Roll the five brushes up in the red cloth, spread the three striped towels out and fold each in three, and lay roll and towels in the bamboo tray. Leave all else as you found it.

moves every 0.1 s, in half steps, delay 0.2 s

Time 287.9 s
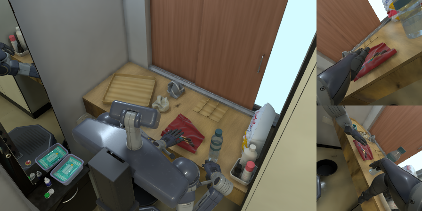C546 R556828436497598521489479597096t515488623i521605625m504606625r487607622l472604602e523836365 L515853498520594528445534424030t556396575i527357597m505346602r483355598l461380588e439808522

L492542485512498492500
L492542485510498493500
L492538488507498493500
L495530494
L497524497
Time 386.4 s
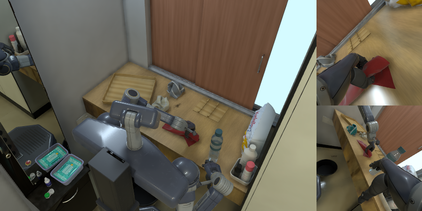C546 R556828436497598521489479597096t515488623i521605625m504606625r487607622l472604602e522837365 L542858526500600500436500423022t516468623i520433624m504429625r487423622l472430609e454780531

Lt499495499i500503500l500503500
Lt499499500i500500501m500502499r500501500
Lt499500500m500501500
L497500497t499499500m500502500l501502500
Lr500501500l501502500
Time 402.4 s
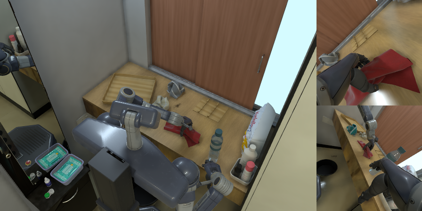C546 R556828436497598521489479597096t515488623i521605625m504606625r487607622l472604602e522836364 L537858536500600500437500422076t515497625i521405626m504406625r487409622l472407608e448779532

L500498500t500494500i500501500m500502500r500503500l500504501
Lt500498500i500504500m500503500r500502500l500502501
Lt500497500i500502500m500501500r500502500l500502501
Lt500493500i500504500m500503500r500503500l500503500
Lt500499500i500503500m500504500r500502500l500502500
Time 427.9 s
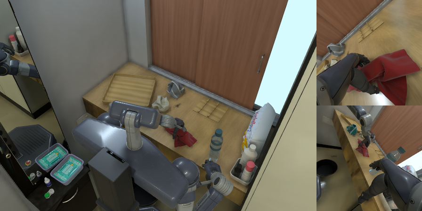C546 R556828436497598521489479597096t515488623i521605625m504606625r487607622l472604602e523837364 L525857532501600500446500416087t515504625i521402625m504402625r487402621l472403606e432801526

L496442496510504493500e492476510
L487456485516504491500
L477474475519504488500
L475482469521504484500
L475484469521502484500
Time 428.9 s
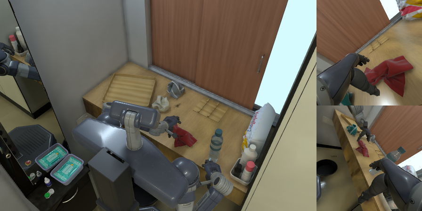C546 R556828436497598521489479597096t515488623i521605625m504606625r487607622l472604602e523837364 L517840524520594527445534424095t515508624i521398625m504399625r487398621l472398604e422801525

hold
Lt501500500
Lt517490502i500494498m500496500
Lt547463496i502479490m500486498r500492498l499498499
Lt559434478i504470482m500467491r498483495l496494496
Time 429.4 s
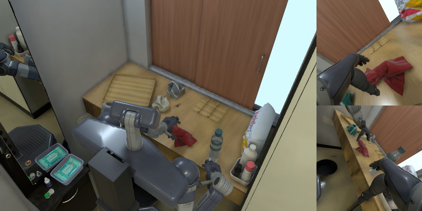C546 R556828436497598521489479597096t515488623i521605625m504606625r487607622l472604602e523837365 L517840523520594528445534424094t518507625i521397625m504398625r487397621l472398604e422801525

Lt538415459i505467475m500457481r496466483l492487491
Lt498421454m500469483r496468480l490482484
Lt479449469m500481485r498482488
Lt485479486r499490491l496492492
Lt490493497r499495495l498496495
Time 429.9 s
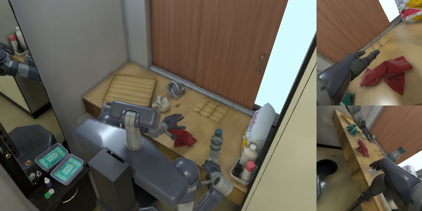C546 R556828436497598521489479597096t515488623i521605625m504606625r487607622l472604602e523837365 L517840523520594528445534424033t566404579i526361602m504351607r483360603l462382592e422801525

L497504497501500499500t495498500
L489528488504500496500l499500500
L484552479507500493500t498499499l499497496
L481562474510500493500e491530481
L481564474510500493500e495526483
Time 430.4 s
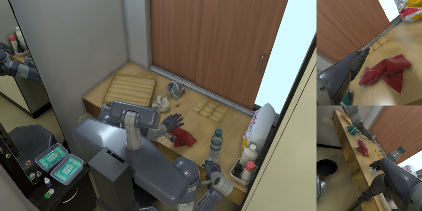C546 R556828436497598521489479597096t515488623i521605625m504606625r487607622l472604602e523837365 L516846521522592531446538425028t555397575i526360601m504347603r482355598l461380589e420805523

L481566474510500493500e495528480
L484562474507500493500e498528480
L491542484504500496500
L496522496
L500514500
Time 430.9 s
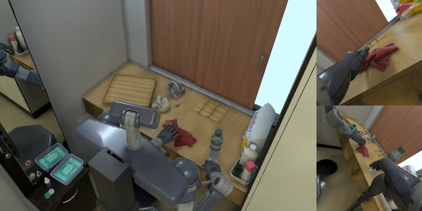C546 R556828436497598521489479597096t515488623i521605625m504606625r487607622l472604602e523837365 L512861516528588538448547428028t555396574i526360601m504347603r482355598l460379588e419811519

L501514501
L501514501
L501514501
L504510504
L505504509
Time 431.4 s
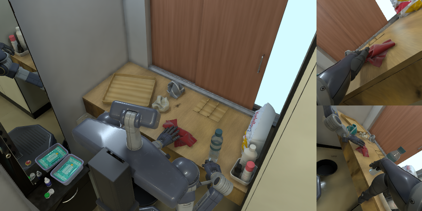C546 R556828436497598521489479597096t515488623i521605625m504606625r487607622l472604602e523837365 L512865516528588538448547428028t555396574i526360601m504347603r482355598l460379588e419812517

L505500509
L505500509
L507500510
L507500510
L507500510
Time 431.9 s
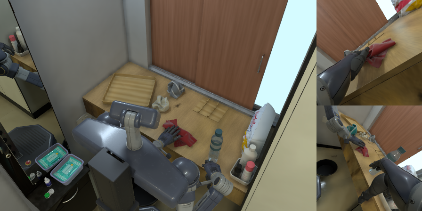C546 R556828436497598521489479597096t515488623i521605625m504606625r487607622l472604602e523837365 L514867519527588538448547428028t555396574i526360601m504347603r482355598l460379588e420813518

L507502510
L508502509l500501501
L507500507l500498497
L507500507
L507502510
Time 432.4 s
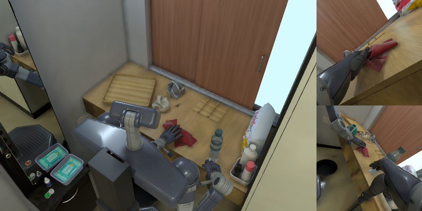C546 R556828436497598521489479597096t515488623i521605625m504606625r487607622l472604602e523837365 L516867522527588538448547428028t555396574i526360601m504347603r482355598l461381589e421813518

L507502510
L505500509e508494506
L505500509
L507500510
L509500510
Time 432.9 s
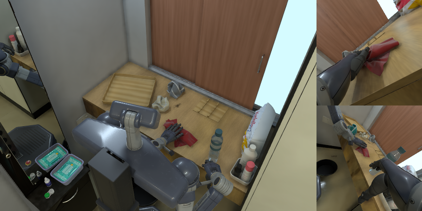C546 R556828436497598521489479597096t515488623i521605625m504606625r487607622l472604602e523837365 L518868525527588538448547428028t555396574i526360601m504347603r482355598l461379588e423812519

L509500510
L507500510
L507500510
L507500510
L508500509
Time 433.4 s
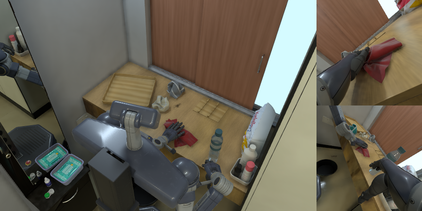C546 R556828436497598521489479597096t515488623i521605625m504606625r487607622l472604602e523837365 L521868528527588538448547428028t555396574i526360601m504347603r482355598l461379588e424812519

L509500510i500497496
L508500512
L507500510
L507500510
L508500512
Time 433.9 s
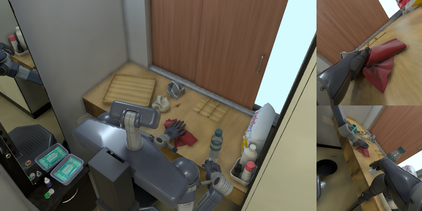C546 R556828436497598521489479597096t515488623i521605625m504606625r487607622l472604602e523837365 L523869531527588538448547428028t555396574i526360601m504347603r482355598l461379588e425812519

L508498512e508494506
L507498510l500501501e508492506
L507500510l499498497
L508500509
L508500509
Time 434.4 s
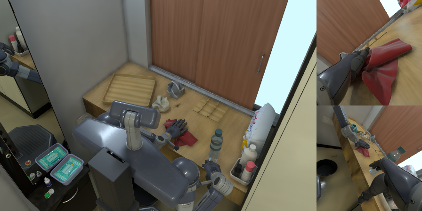C546 R556828436497598521489479597096t515488623i521605625m504606625r487607622l472604602e523837365 L526869534527588538448547428028t555396574i526360601m504347603r482355598l461380589e427811520

L508500512
L507500510
hold
hold
L500498500
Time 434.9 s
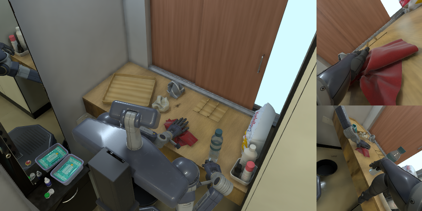C546 R556828436497598521489479597096t515488623i521605625m504606625r487607622l472604602e522837365 L528869537527588538448547428028t555396574i526360601m504347603r482355598l460379588e429810521

hold
hold
L492484491
L484470482
L475478469e483494502
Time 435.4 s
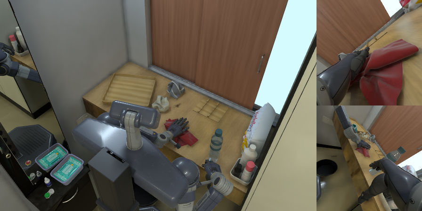C546 R556828436497598521489479597096t515488623i521605625m504606625r487607622l472604602e522837365 L528868537528588538448547428028t555396574i526360601m504347603r482355598l460379588e428810521

L467494454e480502496
L464498451e479508492
L464500451i501497496l500501501e481508491
L464500451l500498497e482508489
L464500451e483508491
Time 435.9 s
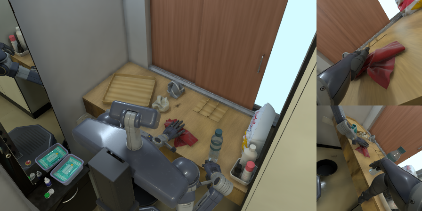C546 R556828436497598521489479597096t515488623i521605625m504606625r487607622l472604602e523837365 L519865525528588538448547429028t555396574i526360601m504347603r482355598l460380588e423811519

L469510460
L477518469
L488518484
L496514496
L500512500
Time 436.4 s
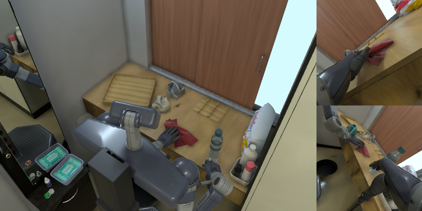C546 R556828436497598521489479597096t515488623i521605625m504606625r487607622l472604602e523837365 L512868516528588538448547429028t555396574i527360601m504347603r482355598l461379588e420813517

L500510500
L500512500i500497496
L501514501i500496495
L504512504i500497495m501502503
L505508509
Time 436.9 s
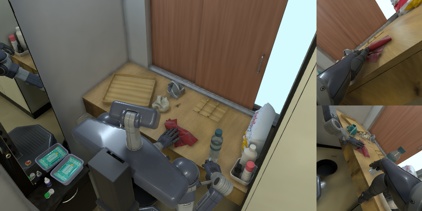C546 R556828436497598521489479597096t515488623i521605625m504606625r487607622l472604602e523837365 L513871517528588539449548429031t555396574i527357598m504344598r482355597l461379588e420814516

L507506510i501497495m501505506
L508506512m501504505r500502502
L508506512i501498495m501505506r500502502
L507504510i500497494m501507508
L508502512i500497494m500503504
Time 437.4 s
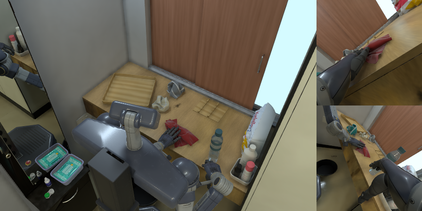C546 R556828436497598521489479597096t515488623i521605625m504606625r487607622l472604602e523837365 L515871519528588539449548429031t555396574i527355595m504345601r482354596l461379588e421815516

L508502512i500497493m500500499r500502503
L508504512i501497495m500498498
L508502512i500500499r500503504e508492506
L508502512i500501501r500503504l500501501
L508504512i500501501l499498497
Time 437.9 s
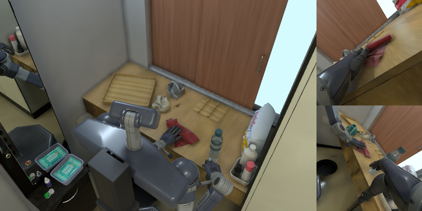C546 R556828436497598521489479597096t515488623i521605625m504606625r487607622l472604602e523836365 L517872523528588539449548429032t555396574i527353593m505346602r482353595l461379588e422814517

L507506510
L507506510t499499500i500500499r500503503
L508504512t500499500i500501500
L506504513i500500498
L506506513t500500501i501499497r500504504l500497496
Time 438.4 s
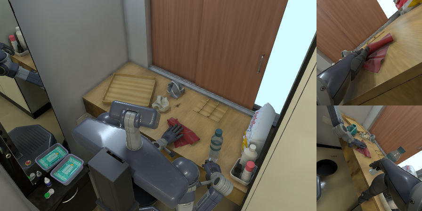C546 R556828436497598521489479597096t515488623i521605625m504606625r487607622l472604602e522836365 L520871526528588539449548429030t555396574i527356596m505346602r482354596l460379588e424813518

L508506512i501500498r500504504l500497495
L508504512i501497494l500497495
L506506513t499500501i501496493r499504504l500497495
L508506515t500501501i500496492l500497495
L508504512i500498497l500498495
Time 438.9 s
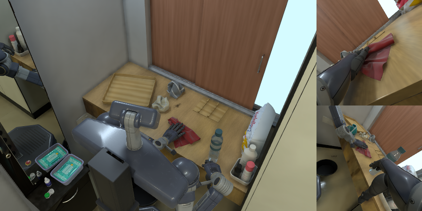C546 R556828436497598521489479597096t515488623i521605625m504606625r487607622l472604602e522836365 L522871529528588539449548429030t555395574i527355596m505346602r483356597l460378587e425813518

L506506513i500499499
L506506513t501501502l501499496e510494508
L506506513t500501502i500499499l501499497
L506506513r498503504
L504506507t500501502
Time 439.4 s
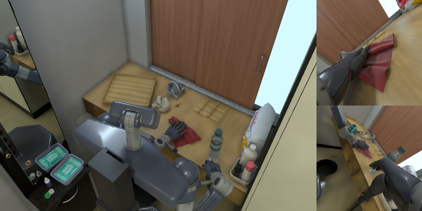C546 R556828436497598521489479597096t515488623i521605625m504606625r487607622l472604602e523837365 L524871532528588539449548429031t555396574i527354594m505346602r483357598l460376581e427812519

L500506503l500500501
Lt501501501r499503504
Lt501501501r499503503l500501502
Lr499503503l500501502
Ll500501502
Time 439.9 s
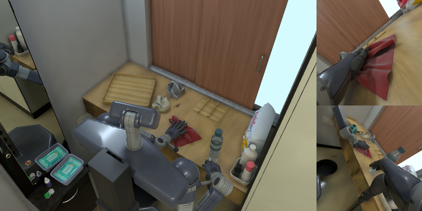C546 R556828436497598521489479597096t515488623i521605625m504606625r487607622l472604602e523837365 L525871533528588539449548429031t555396575i527354594m505346602r482355598l460375581e427812519

Lr499502503l500501503
hold
hold
Lr499502502l501503504
Lr500503503
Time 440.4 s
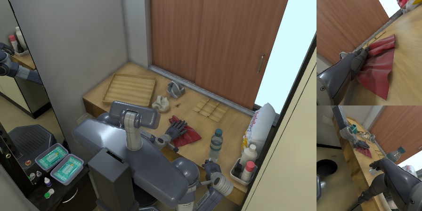C546 R556828436497598521489479597096t515488623i521605625m504606625r487607622l472604602e523837365 L525871533528587539449548429031t556396575i527354594m505346602r482354597l459375583e427812519

Lt499500501r500502502l502503504
Lr500503503l502503504
Ll502503504
L501506501r499503504
L505504506l502502502
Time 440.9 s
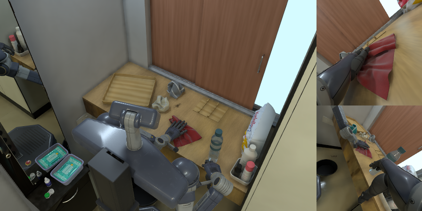C546 R556828436497598521489479597096t515488623i521605625m504606625r487607622l472604602e523837365 L525871533528588539449548429031t556396575i527354594m505346602r483355597l460377585e427812519

L507504510t502501500
L508504512t502501500r499504504
L509504513t501501500r498505505
L509504513
L507500510r498503502
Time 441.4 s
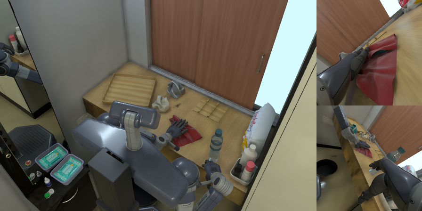C546 R556828436497598521489479597096t515488623i521605625m504606625r487607622l472604602e523837365 L527871536528588539449548429032t556397574i527354594m505346602r483356598l460378586e429812520

L501490504r498502501
L499482501t499500500
L497476500t499499500r499499500l500499499e498484510
L492476491r501498499
L479484471r501497498l499499498
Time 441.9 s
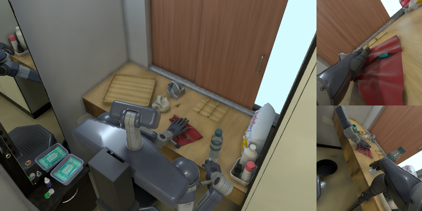C546 R556828436497598521489479597096t515488623i521605625m504606625r487607622l472604602e523837365 L528868537527588538448547428032t556397575i527354594m505346602r481358600l461379587e429809521

L470490457l499499499
L466492453e481504493
L468500459t501500500r500499498e485504495
L476512468
L487518480
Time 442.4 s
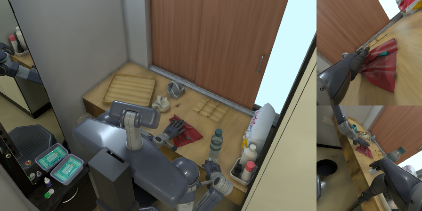C546 R556828436497598521489479597096t515488623i521605625m504606625r487607622l472604602e523837365 L520865527528588538448547429031t556396575i527354594m505346602r482355598l460377585e423810520

L493516493r500499498
L497514500t499499500
L500512500
L501512499t501500500
L500512500t499499500r500497497
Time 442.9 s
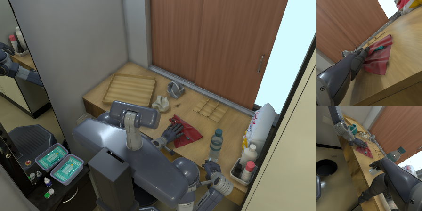C546 R556828436497598521489479597096t515488623i521605625m504606625r487607622l472604602e523837365 L519869525527588538448547428031t557396574i527354594m505346602r482357601l460377585e423812519

L501508501t499500500
L504504507t501500500r500497496
L508500512t499499500r500498497
L509500513t499500500i500501501r500500499
L509500513t499500500
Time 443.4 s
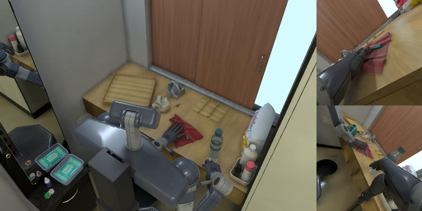C546 R556828436497598521489479597096t515488623i521605625m504606625r487607622l472604602e523837365 L520871527528588538448547428032t557397574i527354594m505346602r482355597l460377585e424813518

L509498513i500501501r500501501
L508498512i500502502e510492508
L508500512
L508500512t499500500
L509498510
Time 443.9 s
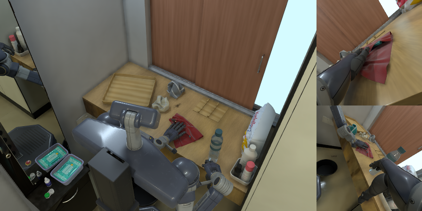C546 R556828436497598521489479597096t515488623i521605625m504606625r487607622l472604602e523837365 L522872530527588538448547428031t556397574i527356596m505346602r482355597l460377585e425812519

L511498512
L509500513
L508500512t500499500
L508498512
L508498512
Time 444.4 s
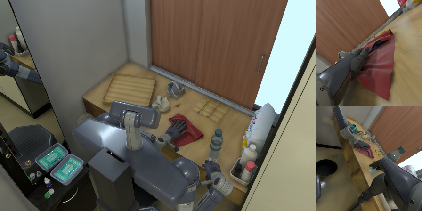C546 R556828436497598521489479597096t515488623i521605625m504606625r487607622l472604602e523837365 L526872534527588538448547428030t555396574i527357597m505346602r482355597l460377585e428812520

L508500512
L509500513t501501500
L509498513
L508498512t500501500
L508500512e511492506
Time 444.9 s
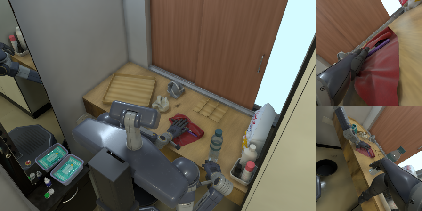C546 R556828436497598521489479597096t515488623i521605625m504606625r487607622l472604602e523837365 L528872538527588538448547428030t556396574i527357597m505346602r482355597l460377585e429811520

L508500512
L509498513t499499500
L508498512
L508500512
L508500512t501500500
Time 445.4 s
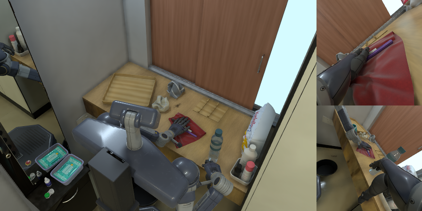C546 R556828436497598521489479597096t515488623i521605625m504606625r487607622l472604602e523837365 L531872541527588538448547428030t555396574i527357597m505346602r482355597l460377585e432810521

L508498512t501500500
L507498510
hold
Lt501500500
hold
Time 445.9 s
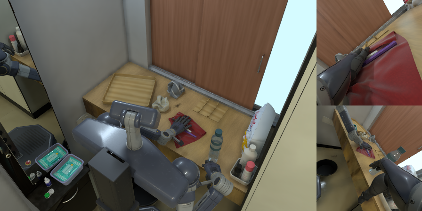C546 R556828436497598521489479597096t515488623i521605625m504606625r487607622l472604602e523837365 L533872544527588538448547428030t556396574i527357597m505346602r482355597l460377585e434810521

Lt499500500
Lt497499500
hold
Lt496499500
Lt501500500
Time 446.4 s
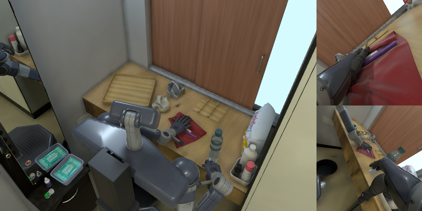C546 R556828436497598521489479597096t515488623i521605625m504606625r487607622l472604602e523837365 L533872544527588538448547428029t555396574i527357597m505346602r482355597l460377585e434810521

hold
hold
hold
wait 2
L500486500
L500474500
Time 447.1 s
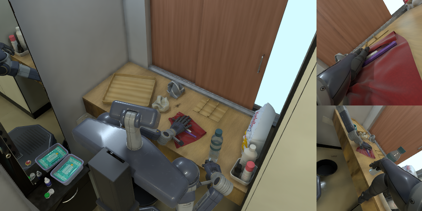C546 R556828436497598521489479597096t515488623i521605625m504606625r487607622l472604602e523837365 L533872544527588538448547428029t556396574i527357597m505346602r482355597l460377585e433810521

L499468499e497482511
L497466497e497482511
L489458488e488482511
L481448476e481482509
L479444471e481480509
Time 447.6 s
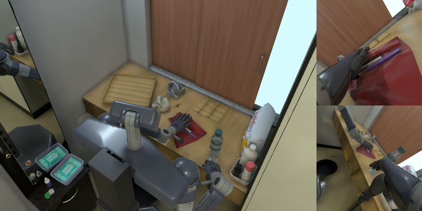C546 R556828436497598521489479597096t515488623i521605625m504606625r487607622l472604602e523837365 L533864544528588538448547428029t556396574i527357597m505346602r482355597l460377585e432806524

L477444472e481480509
L472448469496500504500e478478509
L468452464493500507500e478476509
L466454463491502508500e480476507
L465456461490502507500e480476507
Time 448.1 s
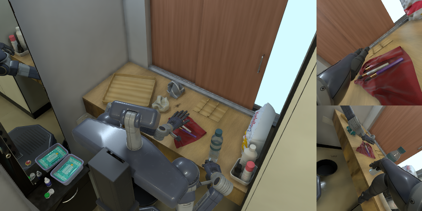C546 R556828436497598521489479597096t515488623i521605625m504606625r487607622l472604602e522837365 L526850536526590536448545427029t556396574i527357597m505346602r482355597l460377585e426800526

L465456461490500507500e483476508
L465456461491500508500e487478506
L465456461491502508500e488478505
L465456461490500507500e490478507
L466454463490500507500
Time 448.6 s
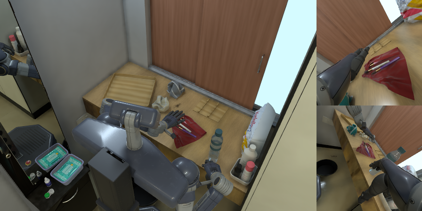C546 R556828436497598521489479597096t515488623i521605625m504606625r487607622l472604602e522837365 L516838525521594528444535425029t556396574i527357597m505346602r482355597l460377585e421794528

L468458464491502508500
L480476478
L493492493
hold
hold
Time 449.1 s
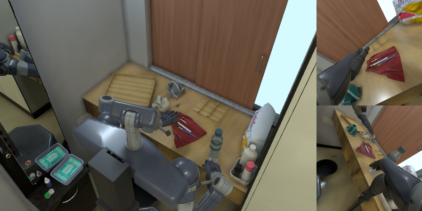C546 R556828436497598521489479597096t515488623i521605625m504606625r487607622l472604602e523837365 L509828517516596521442526423029t556396574i527357597m505346602r482355597l460377585e419790529

hold
hold
hold
L501498499
hold
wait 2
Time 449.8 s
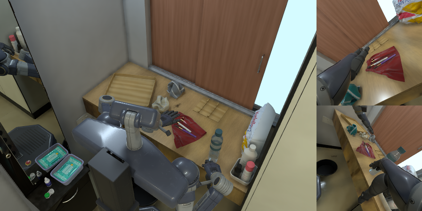C546 R556828436497598521489479597096t515488623i521605625m504606625r487607622l472604602e523837365 L509828517516597521442526423029t556396574i527357597m505346602r482355597l460377585e420790529

Lt503502501i499501502m500501500
Lt518519511i498509510m500507506r500502502
Lt521547530i496520518m499519515r502511511l502503504
L499500499t501575544i495528522m499533520r503521517l505507509
Lt458591541i496527517m499534515r504527518l509513513
Lt441575523m500527509r503519511l509515513
Lt457544505i499510505m500515503r502516507l506510508
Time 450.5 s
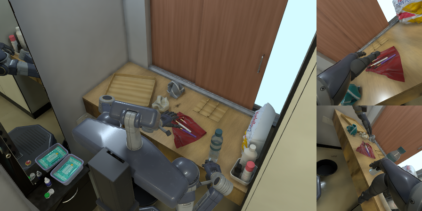C546 R556828436497598521489479597096t515488623i521605625m504606625r487607622l472604602e523837365 L509829517516596521442526423060t573451610i522380617m504372620r485370611l464382591e420790529

Lt482520497r501511504l503506505
Lt491507498
L512506513500502500500
L539518540500506500500l501500500e506494503
L557526559500510500500e510490505
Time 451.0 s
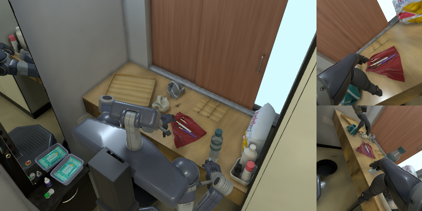C546 R556828436497598521489479597096t515488623i521605625m504606625r487607622l472604602e523837365 L509829517516597521442526423096t520511623i521395625m504393625r487392621l471396602e420790529

L561526564500512500500e513494505
L561526564501512499500e518496505
L561526564501512499500e524498505
L559526565501512499500e529498506
L559526565500510497500e534500505
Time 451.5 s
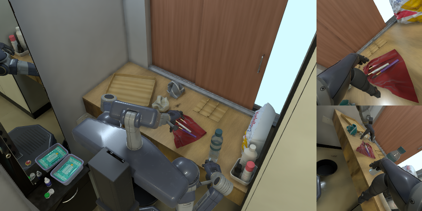C546 R556828436497598521489479597096t515488623i521605625m504606625r487607622l472604602e522836365 L525836534517597519434526429096t515512623i521396625m504393625r487393621l472396602e425789530

L547526549500508497500e531504502
L523526522e517510498
L504526504
L499526499
L499528499500500500500
